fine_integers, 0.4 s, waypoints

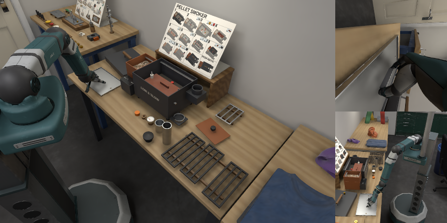R 289 652 757, 65 32 -69, -44 90 0, 43, tips 16 7 124, 16 85 125, 6 43 71. Base. Camera 306 -643 1658, 24 67 -70, 94 -34 1
28884,65206,75695,-5305,22888,2262,4254,1552,676,12445,1575,8530,12536,612,4330,7093,0,0,0

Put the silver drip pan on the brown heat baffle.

28706,65028,77617,-5339,22899,2286,2749,1645,3859,11943,1767,5343,11938,613,4337,6594,1,0,1
